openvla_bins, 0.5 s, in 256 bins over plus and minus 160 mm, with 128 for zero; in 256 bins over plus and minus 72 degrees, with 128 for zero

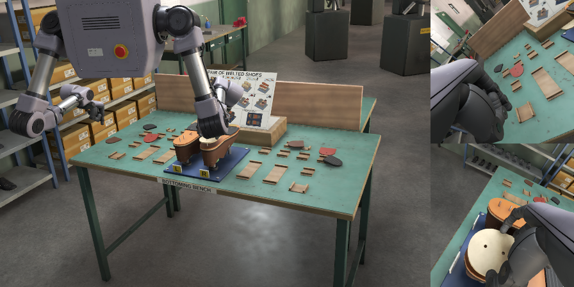R -24 -30 1761, -2 98 21, -83 -14 55, 42, tips 16 9 119, 24 86 119, 5 45 63, -12 43 56, -28 41 51. L -520 -95 1854, 10 84 53, -36 53 -77, 0, tips 21 -44 80, 20 -47 125, 5 -44 75, -11 -40 66, -27 -38 60. Base. Camera 837, -7 -91 -40

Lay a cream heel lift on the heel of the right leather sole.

129 131 130 128 128 128 72 128 128 128 128 128 128 128 128 128 128 128 128 128 128 128 128 128 128 128 128 128 0 128 128 128 128 128 128 128 128 128 128 128 128 128 128 128 128 128 128
